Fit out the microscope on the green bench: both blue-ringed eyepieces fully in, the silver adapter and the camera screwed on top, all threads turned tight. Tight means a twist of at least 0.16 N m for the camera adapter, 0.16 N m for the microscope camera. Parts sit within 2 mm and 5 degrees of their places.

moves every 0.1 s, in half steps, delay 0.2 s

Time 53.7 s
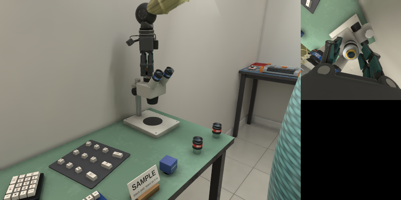C521 R499549478500600500505500600058e601444438

R502500501500386500500e537544560
R502500501501382498500e533546559
R499500497501382498500
R497500497500384500500e525546546
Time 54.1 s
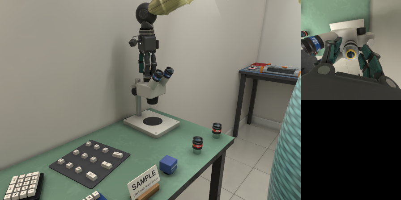C521 R499549478500600500451500587058e607449446

R498500499500386500500
R501502503501386498500e519546541
R500500500501388498500
R500500500500390500500e516544533
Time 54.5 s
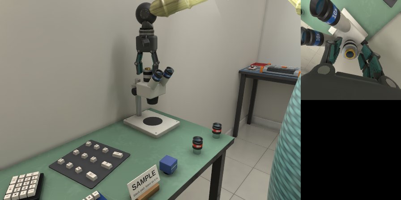C521 R499549478500600500402500519058e612459456

R501500498500392500500e514544533
R501502498501392498500
R498500499501392498500e508538526
R498500499500392500500
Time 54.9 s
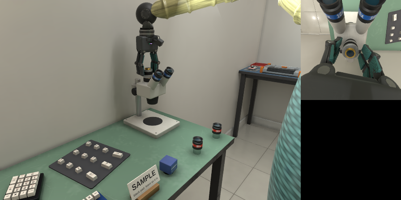C521 R499549478500600500420500440058e616468463

R500502500500392500500e507538523
R500500500500392500500
R499500497501392498500e504538520
R499500497501392498500
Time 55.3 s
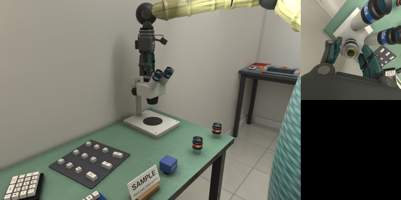C521 R499549478500600500479500402058e617476468

R500502500500394500500e504532515
R500500500500398500500e504532515
R500500500502398501500
R500500500502396501500e499528513
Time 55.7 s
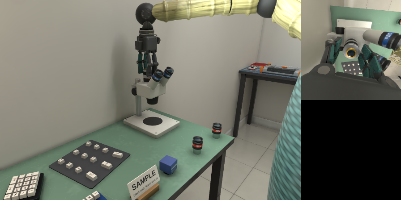C521 R499550478500600500564500424058e618483472

R501500498501396498500
R500500500501404498476e498526510
R498500499500440500500
R500500500500478500500
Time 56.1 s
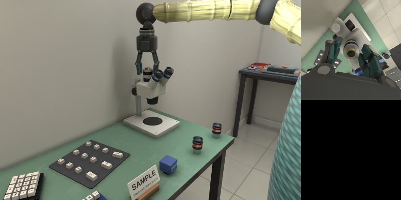C521 R499550478500600500600500490058e619489474

hold
R496500498500508500500
R496500498500544500493
R496500498499582502504e501480492
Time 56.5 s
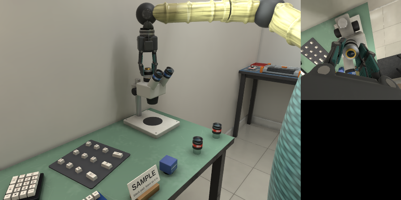C521 R499549478501600500598499518040e619491475

R496500498499602502500e501478492
R496500498499606502500
R496500498499606502500e499472488
R496500498500608500500
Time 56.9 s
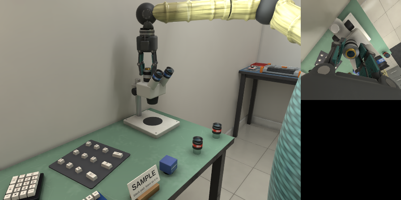C521 R499549478501600500595499468039e618488474

R496500498499608502500e498472486
R496500498499608502500
R496500498500610500500e495470482
R496500498500610500500
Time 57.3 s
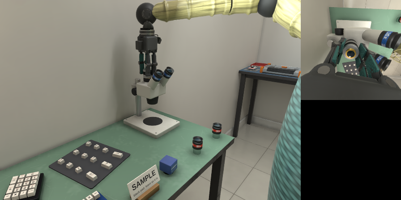C521 R499549478500600500545500410039e618481471

R496500498499610502500e494464480
R496500498499612502500e492464479
R496500498499612502500e490464478
R496500498499612502500e489464475
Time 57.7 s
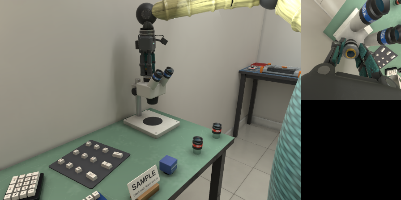C521 R499549478500600500466500406039e617474467

R496500498499610502500
R496500498499612502500e487460470
R496500498499614502500
R496500498499616502500e483458464
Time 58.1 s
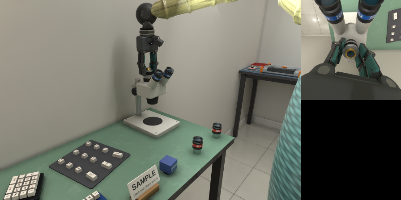C521 R499549478501600500413500451039e615466461

R496500498501618503500e481458463
R496500498501618503500
R496500498501616503500e475454454
R496502498501616503500
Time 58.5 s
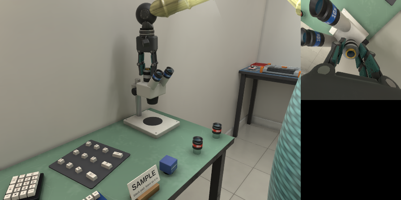C521 R499549478501600500409501543039e611457454

R496502498501618503500e469458447
R496502498502612501500
R496500498500570500500
R496500498500526500500
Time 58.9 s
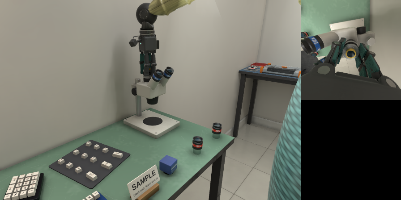C521 R499549478500600499474501597039e605448444

R496500498502506501500
hold
hold
R496500498500500500518
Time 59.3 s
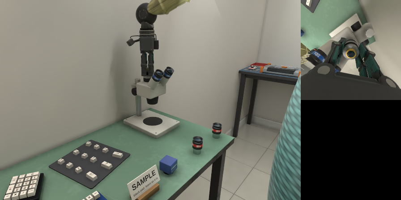C521 R499549478500600500505500600039e602444438

hold
hold
hold
R502500501502492501500e507504508
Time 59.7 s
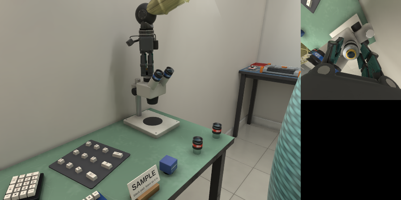C521 R499549478501600499505501600058e601445439

R500500500502452501500e522518530
R500500500500406500500
R502500501500388500500e533542554
R500500500500386500500
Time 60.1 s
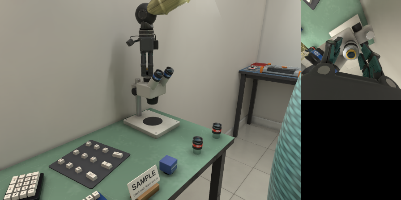C521 R499549478500600500490500599058e603446441

R501500498501386498500e526546549
R499500497501386498500
R500502500500386500500e522546545
R500500500500386500500e519546541
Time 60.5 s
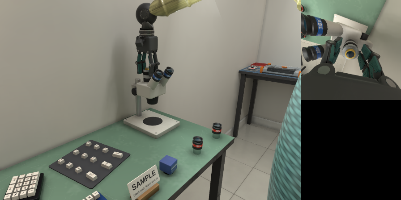C521 R499549478500600500418500558058e610455452

R500500500501388498500e516546538
R498500499501390498500
R498500499500392500500e511540529
R501500498500392500500
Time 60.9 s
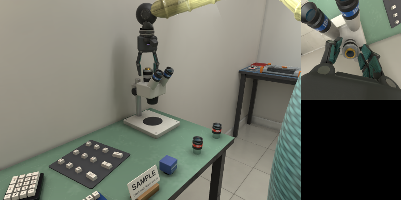C521 R499549478500600500403500476058e614465461

R500502500500392500500e508540526
R498500499501392498500e506542525
R498502499501392498500
R500500500500392500500e507534518
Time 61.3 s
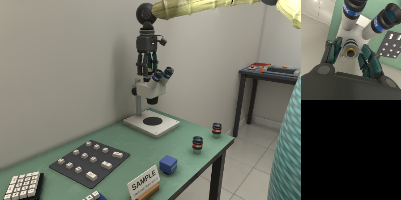C521 R499549478500600500451500413058e617473466

R501498498500392500500
R501500498502392501500e505534518
R498500499502394501500
R500502500501396498500e504532515
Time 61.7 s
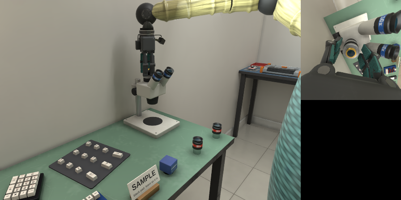C521 R499550478500600500519500402058e618480470

R500500500501398498500
R500502500500398500500e501530513
R501500498500396500500
R501500498502402501476e500526511
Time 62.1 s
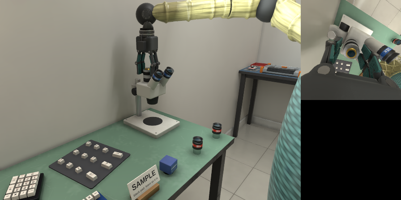C521 R499550478500600500588500453058e618487473

R498498499502440501500
R500500500500478500500
hold
R498502499500508500500
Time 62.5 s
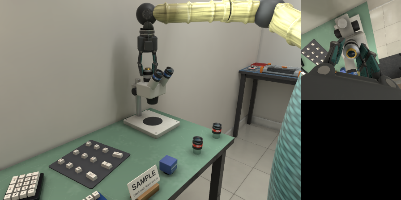C521 R499550478500600500599500516040e619492476

R496502498500544500493e498490495
R496502498500584500504e497482492
R496502498500602500500
R498502499500606500500e499472488
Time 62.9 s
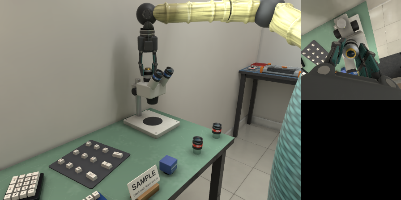C521 R499550478500600500600500505039e619491475

R498502499499606502500
R496502498499606502500e497474488
R496502498500606500500
R496500498500604500500e496472485
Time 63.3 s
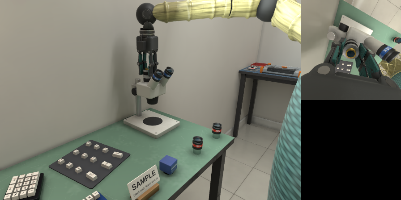C521 R499550478500600500575500434039e619485473

R496500498499606502500
R496500498499606502500e494468484
R496502498499608502500
R496500498497610501500e494466480
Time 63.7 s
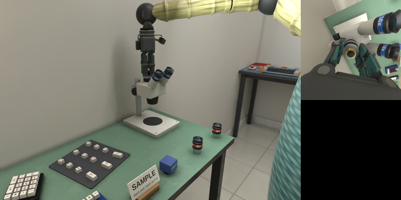C521 R499550478500600500507500400039e618479469

R496502498499610502500e492468479
R496502498499610502500
R496502498499610502500e490464474
R496502498499610502500
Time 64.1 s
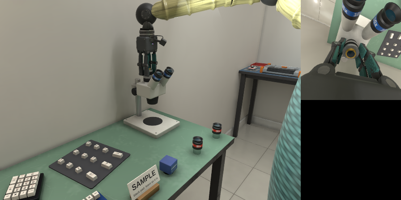C521 R499550478501600500440501420039e616471465

R496502498499608502500e489462471
R496502498499610502500
R496502498499612502500e485460465
R496502498501612503500
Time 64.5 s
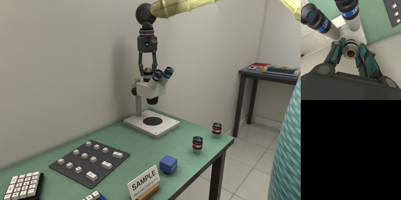C521 R499550478501600500400501499039e613463459

R496502498501614503500e479456458
R496502498501616503500e477458454
R496502498502618501500e471456448
R496502498502616501500
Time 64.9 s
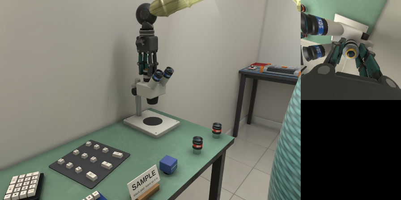C521 R499550478501600499432501574039e609454450

R496502498502580501500
R496502498502532501500e489490484
hold
hold
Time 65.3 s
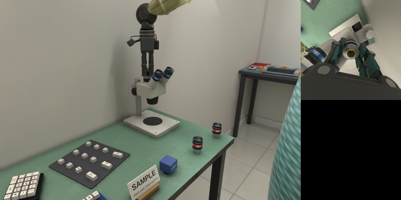C521 R499550478500600500503500600039e603445440

R496502498500500500519
hold
hold
hold
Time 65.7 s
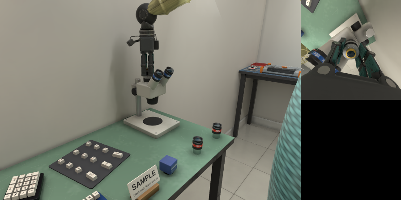C521 R499550478501600500506500600040e603446440

R500498500502498501500
R500498500502468501500
R501500498500430500500e522524534
R500500500498402499500e530538551
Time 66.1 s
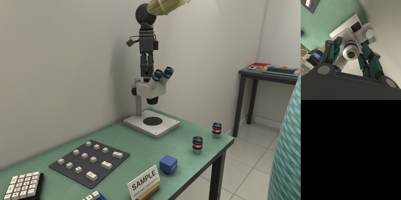C521 R499550478500600500505500600058e602445440

R501500503500388500500e531544553
R500500500500384500500e530546551
R499500497501386498500e525546546
R498500499501386498500
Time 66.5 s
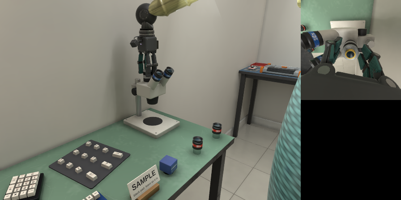C521 R499550479500600500442500581059e608452449

R500502500500386500500e520544539
R501500498500388500500e520546539
R500500500500390500500
R500500500500392500500e511540529
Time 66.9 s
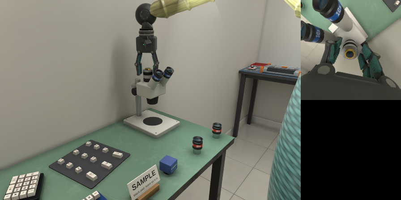C521 R499550478500600500402500519059e613462458

R499500497501392498500e511542529
R500500500501392498500
R500500500500392500500e507536523
R499500497500392500500e507540523
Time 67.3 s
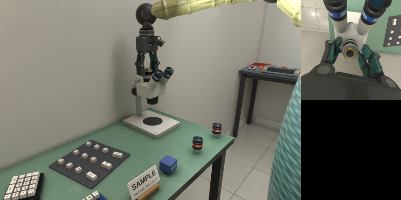C521 R499550478500600500426500433059e616471465

R500500500500392500500
R500502500502392501500e505534518
R499500497502392501500
R501500498501396498500e502532516
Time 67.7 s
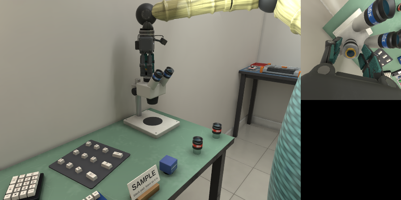C521 R499550478500600500498500400059e618478469

R500500500501396498500
R500502500500396500500e502532514
R498500499500400500500
R500500500500412500500e500526511
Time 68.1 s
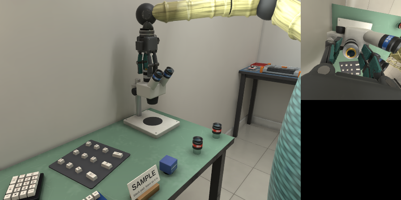C521 R499550478500600500570500429059e618485473

R498500499502432501475
R500502500502464501500
R501498498
hold
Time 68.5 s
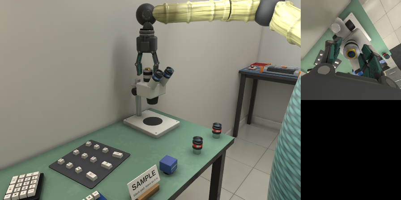C521 R499550478500600500599500486058e619490475

hold
hold
R496500498500510500493
R496500498500542500504e497494497
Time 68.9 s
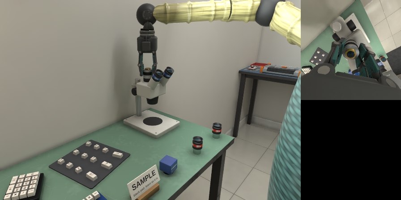C521 R499550478500600500600500490039e619490475

R496500498500574500500
R496500498500594500500e498476490
R496500498499602502500
R496500498499604502500e497474488
